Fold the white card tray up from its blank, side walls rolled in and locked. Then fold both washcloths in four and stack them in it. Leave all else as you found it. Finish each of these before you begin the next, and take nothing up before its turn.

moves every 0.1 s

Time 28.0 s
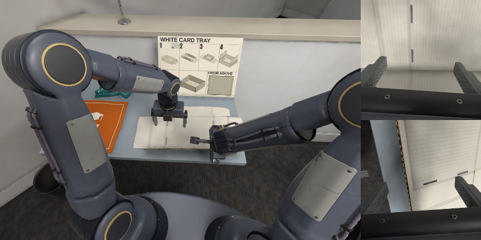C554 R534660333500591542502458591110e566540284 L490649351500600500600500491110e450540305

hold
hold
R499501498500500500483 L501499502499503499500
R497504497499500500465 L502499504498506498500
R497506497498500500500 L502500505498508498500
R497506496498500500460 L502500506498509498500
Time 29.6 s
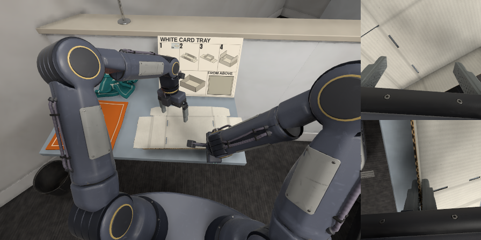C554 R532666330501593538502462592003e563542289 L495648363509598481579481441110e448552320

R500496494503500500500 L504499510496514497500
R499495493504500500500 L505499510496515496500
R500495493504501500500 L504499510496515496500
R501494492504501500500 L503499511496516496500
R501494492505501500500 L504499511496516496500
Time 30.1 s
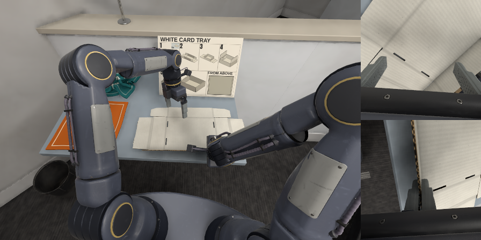C554 R532663327501590544503456590002e563541286 L497648369509595470557471424110e450561328

R500494492505501500500 L504499510496515497500
R499494492505501500500 L504499510496514497500
R499494491505501500500 L503499510496514496500
R500494491504500500500 L503499509496514496500
R500494492504500500500 L503499509496514497500
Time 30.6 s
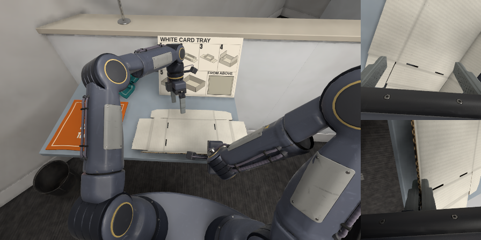C554 R532660323502586552504448586002e563540284 L499648375506592460532461414110e455571335

R500494493504501500500 L503499509497513497500
R500495494504501500500 L503499509497512497500
R500496494504501500500 L502499508497512497500
R500496495503500500500 L503499507497512497500
L502499506497510498500
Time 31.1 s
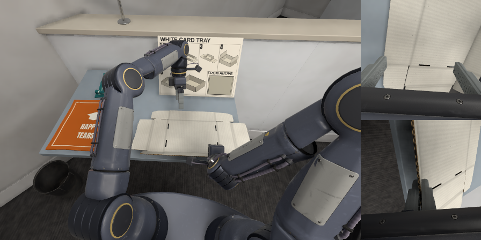C554 R532658320503582557505443582002e563539283 L501647380501589454509454412110e462581340

R500498498501500500500 L502499506497509498500
L501499506498509498500
L501499505498507498500
L500499502499504499500
hold
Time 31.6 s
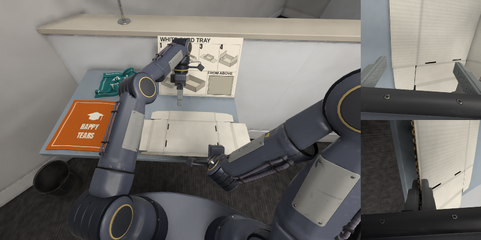C554 R532658319503582558505442582002e562539283 L501647383497587450495450414110e469590342

hold
hold
R499496499 L500507499
R499492499 L500514499
R500489500 L500516498
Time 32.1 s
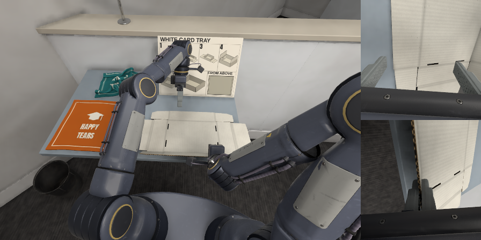C554 R531656319503582557505442582002e563538281 L501650383497587450495450414110e469591342

R500487500 L500513498
R500486499 L500513498
R500486499 L500512497
R500488499 L500511497
R499490499 L499510497
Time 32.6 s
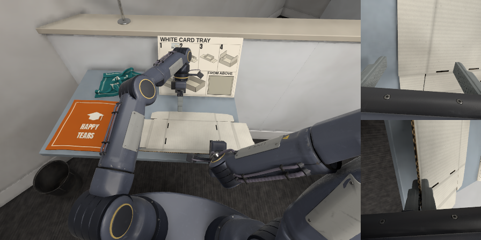C554 R532650319503582557505442582002e567534272 L501658383497587450495450414110e468593343

R499494499 L499508495
L500507493
L500506489
L499505488
L499502492
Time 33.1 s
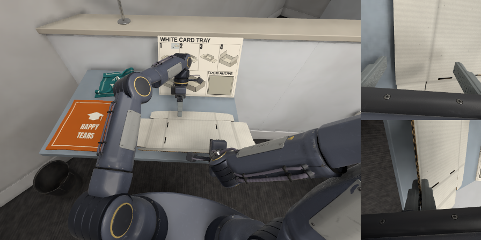C554 R531648319503582557505442582002e567534270 L501662378497587450495450414110e465590343

hold
L500499498
hold
hold
R500495499 L502499499
R500490499 L505500499
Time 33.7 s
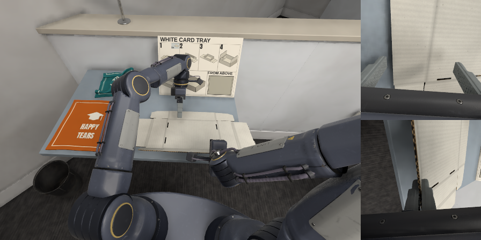C554 R532648319503582557505443582002e568534269 L501662378497587450495450414110e464589342

R500486499 L506500498
R500486500 L505500497
R500487500 L505499498
R499489499 L505499498
R499493499 L504499495
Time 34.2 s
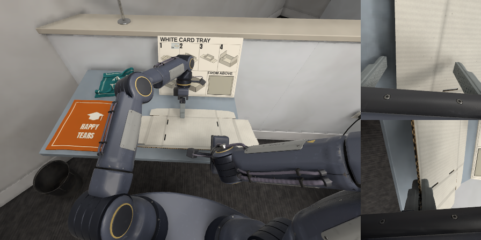C554 R531642319503582557505443582002e571532261 L504662377497587450495450414110e466590342

L502499491
R500499499 L501499487
L501499486
R500503500498500500500 L500499490
R500507501495500500500 L500499495501500500500
